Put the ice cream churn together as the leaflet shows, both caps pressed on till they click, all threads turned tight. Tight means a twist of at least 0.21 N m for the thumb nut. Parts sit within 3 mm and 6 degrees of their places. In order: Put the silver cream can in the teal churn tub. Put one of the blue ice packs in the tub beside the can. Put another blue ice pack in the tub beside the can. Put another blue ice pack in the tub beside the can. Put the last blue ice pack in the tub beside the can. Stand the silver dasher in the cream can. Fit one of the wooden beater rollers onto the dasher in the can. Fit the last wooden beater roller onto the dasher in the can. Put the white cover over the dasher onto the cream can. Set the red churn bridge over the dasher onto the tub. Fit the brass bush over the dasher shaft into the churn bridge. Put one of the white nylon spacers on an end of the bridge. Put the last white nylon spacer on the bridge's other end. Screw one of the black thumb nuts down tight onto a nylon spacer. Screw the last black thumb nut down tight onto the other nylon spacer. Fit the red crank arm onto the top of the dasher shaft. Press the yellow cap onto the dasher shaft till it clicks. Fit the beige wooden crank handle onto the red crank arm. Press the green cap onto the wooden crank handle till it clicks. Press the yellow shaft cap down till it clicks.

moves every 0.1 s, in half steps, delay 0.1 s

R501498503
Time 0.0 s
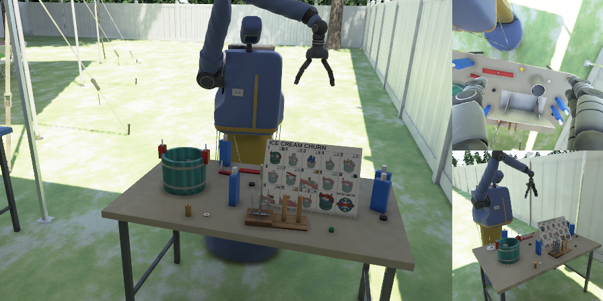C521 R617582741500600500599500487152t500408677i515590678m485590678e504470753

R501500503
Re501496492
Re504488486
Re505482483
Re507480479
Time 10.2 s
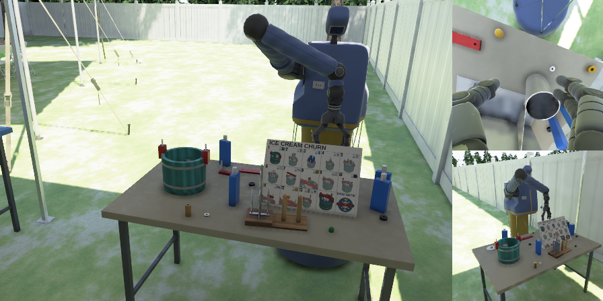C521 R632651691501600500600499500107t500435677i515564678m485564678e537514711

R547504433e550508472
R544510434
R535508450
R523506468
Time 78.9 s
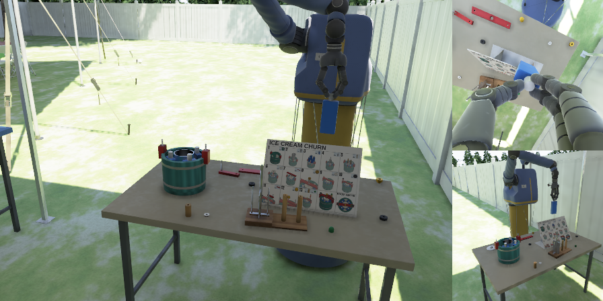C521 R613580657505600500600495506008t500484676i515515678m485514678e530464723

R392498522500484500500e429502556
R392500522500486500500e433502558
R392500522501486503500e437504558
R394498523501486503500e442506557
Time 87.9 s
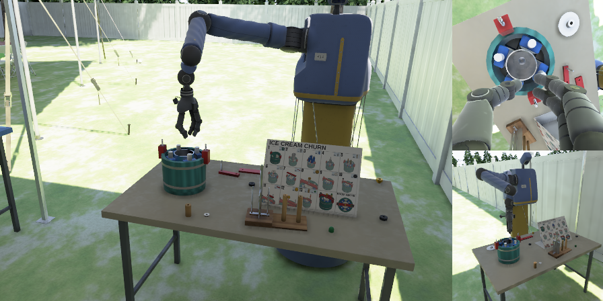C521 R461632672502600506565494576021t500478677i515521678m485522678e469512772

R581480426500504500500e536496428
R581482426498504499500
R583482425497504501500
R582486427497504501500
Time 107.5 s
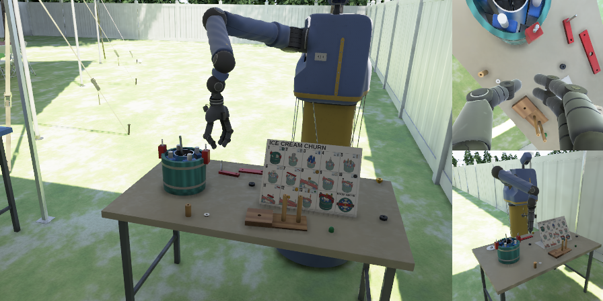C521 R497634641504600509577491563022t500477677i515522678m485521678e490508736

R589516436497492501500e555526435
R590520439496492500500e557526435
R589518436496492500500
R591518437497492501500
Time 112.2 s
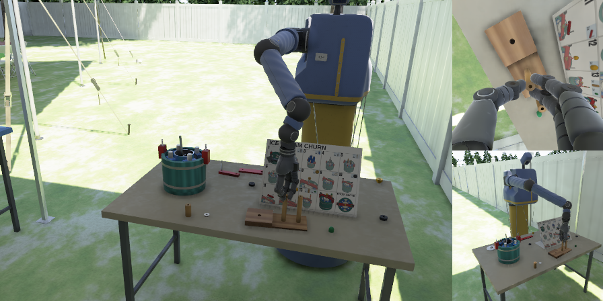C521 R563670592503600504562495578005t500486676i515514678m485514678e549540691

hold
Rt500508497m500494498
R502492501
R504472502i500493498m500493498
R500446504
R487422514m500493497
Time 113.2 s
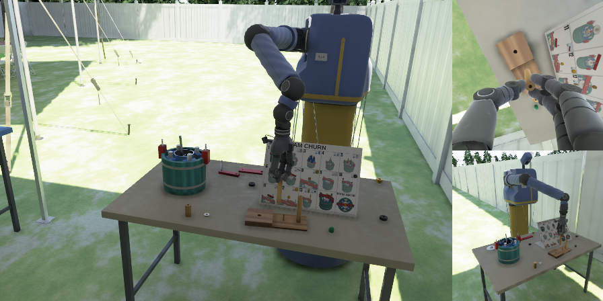C521 R555651598503600503562496578004t500487676i515514678m485513678e537525696

R423448560503502499500e430464546
R425450561502502501500e433466547
R425454561502502501500
R422454562502502501500
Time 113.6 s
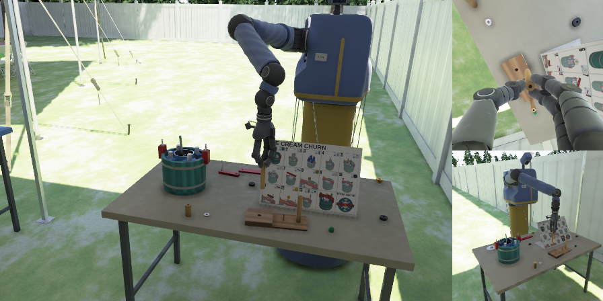C521 R539640610503600503564495577004t500487676i515514678m485512677e520515708

R422454562
R422454564502504501500
R422456562
R422458562501502498500e452472555
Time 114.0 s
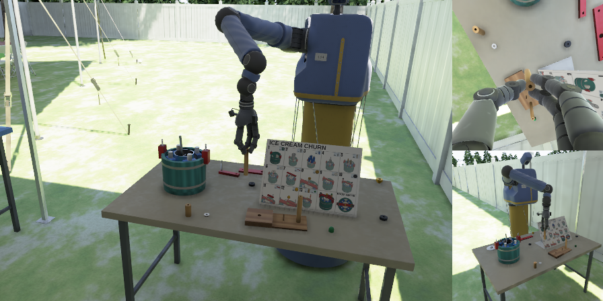C521 R521631623503600504565495576004t500487676i515514678m485512677e505508721

R423456560501502498500e454476556
R425456561e455480557
R422456562502502501500e460482557
R422456562e463478558
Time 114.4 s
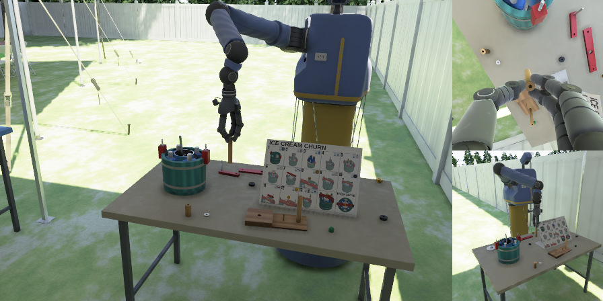C521 R505623636504600503566495575004t500487676i515514678m485512677e493501735

R422456562502502501500
R422456562
R422460564502504501500
R420464563
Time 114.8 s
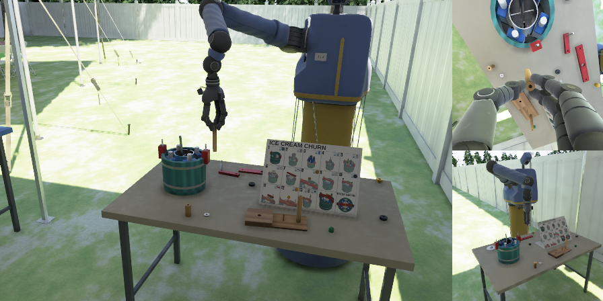C521 R487614649504600504567495574004t500487676i515514678m485512677e484496750

R422470564e473494551
R419480565500502500500e473494556
R419494565
R429522558502502501500
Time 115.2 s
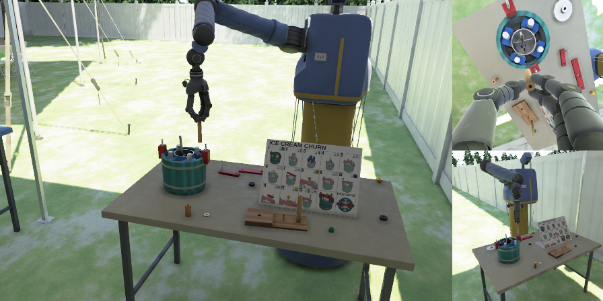C521 R470610662504600503569495573004t500487676i515514678m485512677e477494764

R442548547501502503500
R466556527
R490546513
R503524503
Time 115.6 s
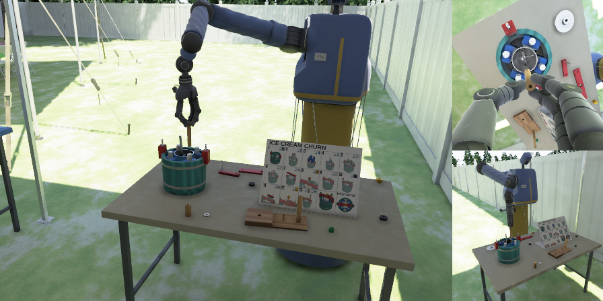C521 R459620670504600504569495572004t500487676i515514678m485512677e473499771

R504508502
hold
R504496502
hold
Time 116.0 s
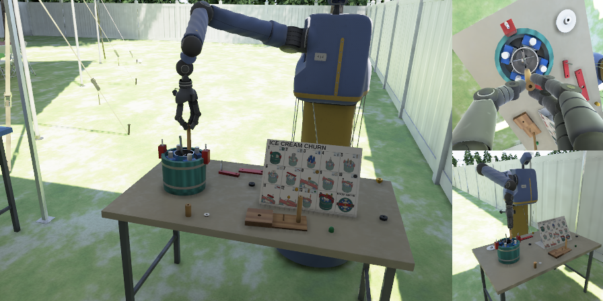C521 R459622671503600504569495572004t500487676i515514678m485512677e472501771

hold
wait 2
R504496500
hold
R504496500
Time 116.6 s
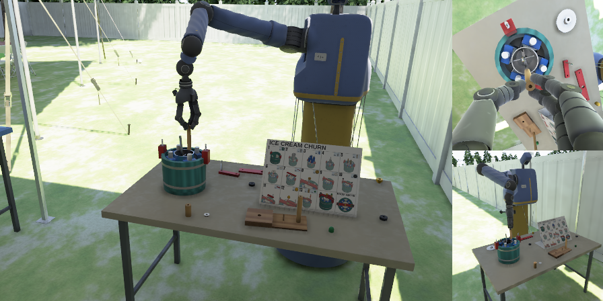C521 R459622670503600504569495572004t500487676i515514678m485512677e472501771

hold
hold
R484506506500500491500
R468516512498500484500
R474524510
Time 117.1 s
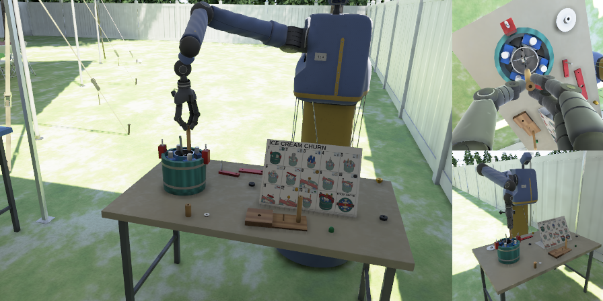C521 R457623671507600504569493572004t500487676i515514678m485512677e472502771

R494522504i500491496m500494498
R504518500
R506514501
R505514502e497528492
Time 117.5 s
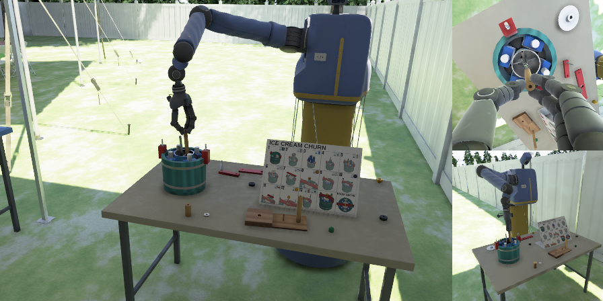C521 R455629671510599503569491572004t500487676i515514678m485513678e471506771

R504514502e495532496
R501516503
R504516502
R506524501
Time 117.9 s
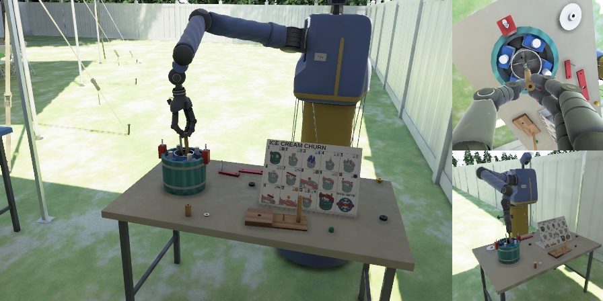C521 R455633671510599503569491572004t500487676i515514677m485513678e470510771

R507534499
R507544499
R508550501
R506548501e499542488
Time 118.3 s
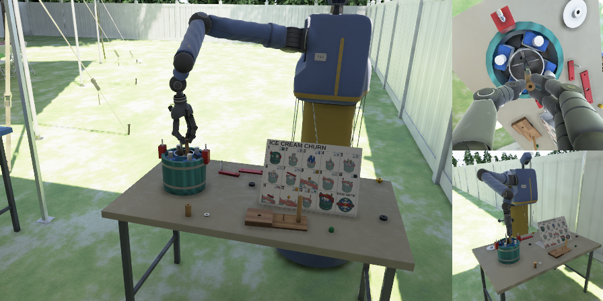C521 R456641671510599503569491572004t500487676i515514677m485513678e470514769

R506544501e497550492
R504532502e497544492
R504522502e500530489
R504508500e503516488
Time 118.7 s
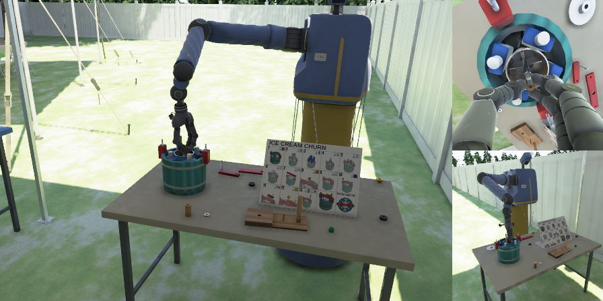C521 R456650671510599503569491572004t500487676i515514677m485513678e469522769

Re504508491
R504496502
hold
Rt500507497i500494498m500495499
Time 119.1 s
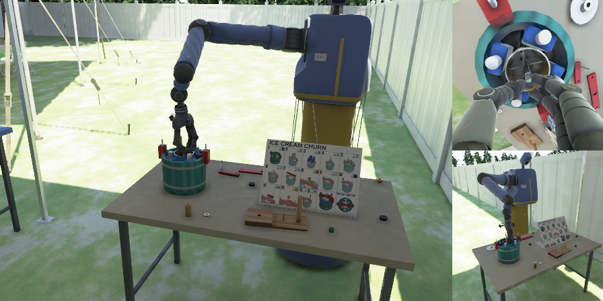C521 R456651671510599503569491572004t500487676i515514677m485513678e469522768

Rt500502499i500498499m500498499
Rt500499500i500501500m500501500
Rt500498500i500502500m500502500
Rt500497500i500503500m500503500
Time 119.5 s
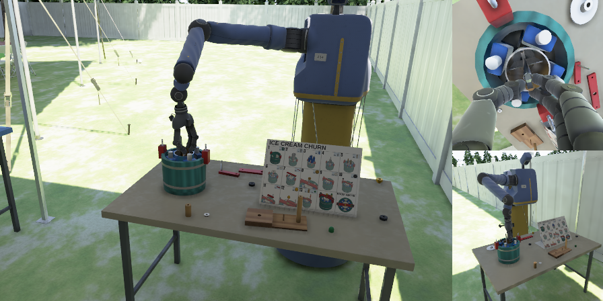C521 R456651671510599503569491572007t500485677i515515678m485514678e469522768

Rt500496500i500504500m500504500
Rt500495500i500505500m500505500
Ri500502500
Rm500502500
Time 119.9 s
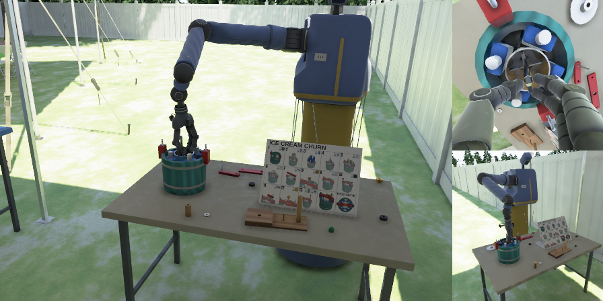C521 R456651671510599503569491572016t500480677i515520678m485518678e469522768

hold
hold
hold
R504470502
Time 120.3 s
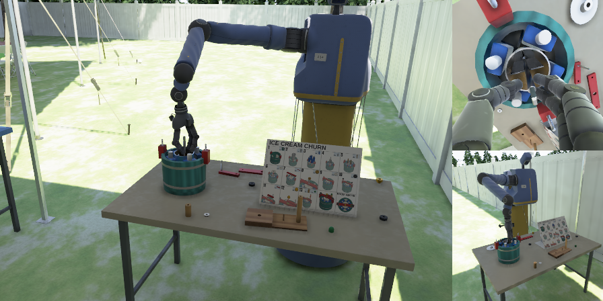C521 R456651671510599503569491572018t500479677i515520678m485519678e469522768

R506442501500502500500t500498500i500502500m500502500
R519418491500510500500
R537416479500518500500
R563434462500526500500
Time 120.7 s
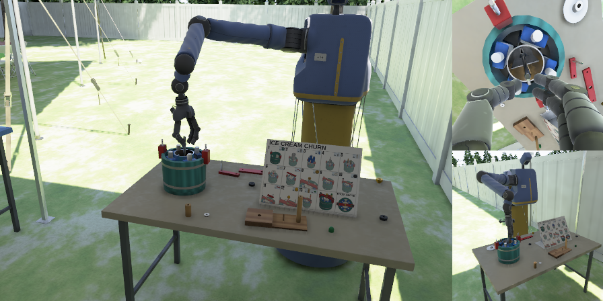C521 R459639669510599502572491569021t500477677i515521678m485521678e469518770

R581462450502532501500e518494460
R590484444502534501500e523498449
R590494444501534503500e523506449
R591502446501536503500
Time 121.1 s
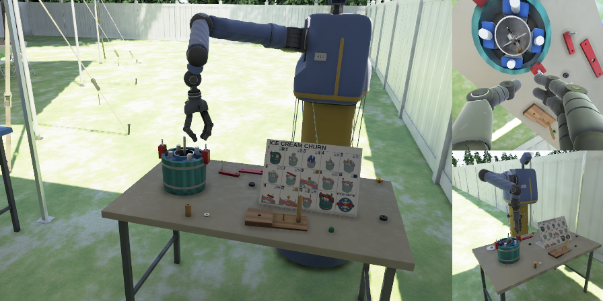C521 R475633659510600500586491550022t500477677i515522678m485521678e472515765

R591504446500536500500
R591508446500536500500
R592508444499536502500
R592508444499534502500e533520440
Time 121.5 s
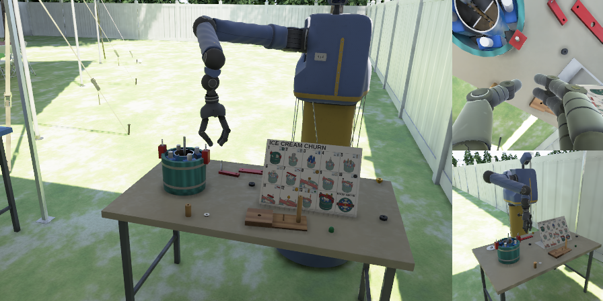C521 R494634647509600499596492526022t500477677i515522678m485521678e476518754

R593506443500534500500e540516434
R592506444500536500500
R592506444499536502500
R590506445499536502500e549516434
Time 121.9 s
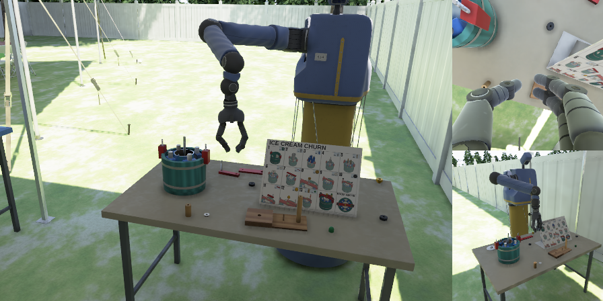C521 R513636634507600497600493500022t500477677i515522678m485521678e484521742

R592506444500536500500e557498431
R592506444500534500500e562498429
R592506444500534500500e559512434
R590508445500536500500
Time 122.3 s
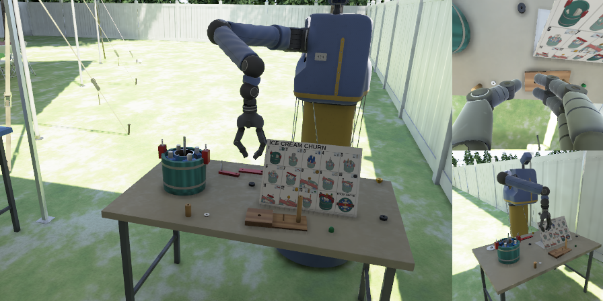C521 R531639622506600497597493475022t500477677i515522678m485521678e495521728

R590506444499536502500
R591508446501534503500e572520436
R594508445502534501500e584502432
R592508444500534500500e588506434
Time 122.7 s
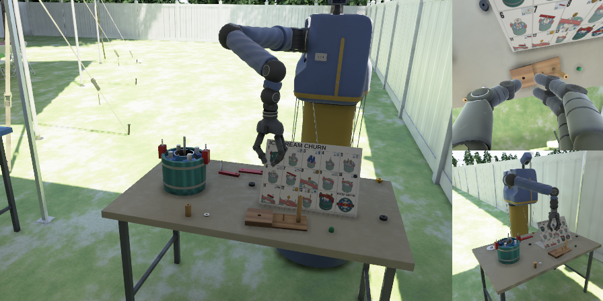C521 R550641610504600496587494450022t500477677i515522678m485521678e509525714

R590510444499536502500e586524439
R589522447500536500500e587540442
R585534450500534500500e587546446
R572554455500530500500
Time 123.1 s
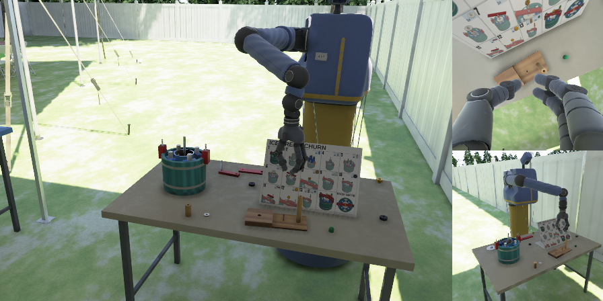C521 R569645598504600497571495429022t500477677i515522678m485521678e527528701

R556570468499524502500
R531564483497516501500
R512552497
R501528503
